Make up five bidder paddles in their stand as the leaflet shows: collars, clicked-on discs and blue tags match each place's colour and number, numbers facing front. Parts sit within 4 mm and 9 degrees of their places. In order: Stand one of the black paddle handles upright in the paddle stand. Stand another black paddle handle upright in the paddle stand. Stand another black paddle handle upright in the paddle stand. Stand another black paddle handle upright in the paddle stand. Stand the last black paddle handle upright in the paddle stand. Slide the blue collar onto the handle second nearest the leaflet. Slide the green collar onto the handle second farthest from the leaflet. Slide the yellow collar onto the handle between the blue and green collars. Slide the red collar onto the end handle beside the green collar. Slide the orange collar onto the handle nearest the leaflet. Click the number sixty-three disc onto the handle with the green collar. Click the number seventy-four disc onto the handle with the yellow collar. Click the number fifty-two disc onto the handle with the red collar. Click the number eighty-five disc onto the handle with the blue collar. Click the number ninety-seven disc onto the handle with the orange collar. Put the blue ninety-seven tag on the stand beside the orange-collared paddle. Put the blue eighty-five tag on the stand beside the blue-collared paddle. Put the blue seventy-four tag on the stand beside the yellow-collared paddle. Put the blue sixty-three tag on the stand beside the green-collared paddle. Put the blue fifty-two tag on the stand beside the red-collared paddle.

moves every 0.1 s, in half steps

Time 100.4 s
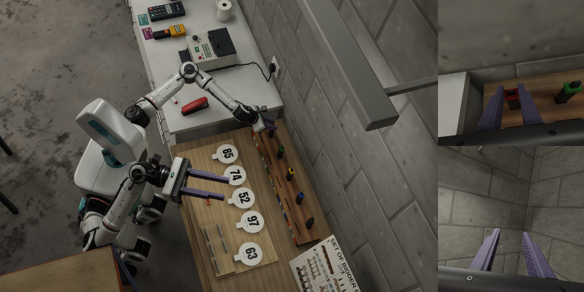C561 R516802376595483474474500404044e416864351 L585975537567571522531500405027e480911564

L500518500500500500517
L500510500
L500504500
hold
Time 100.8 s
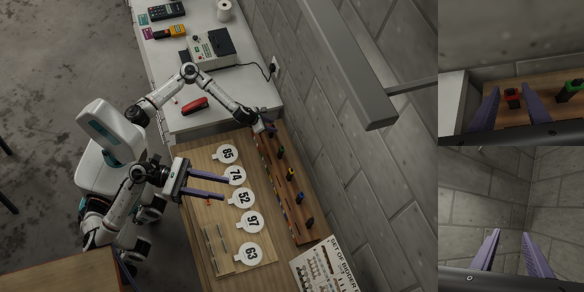C561 R516802376595483474474500404044e416864351 L585977537567571522531500405044e480911564

R502504502 L498498500
R513520503498500502500 L485484495
R530540506497502507500 L471468488500502500500
R549566510496502509500 L466452475500506500500
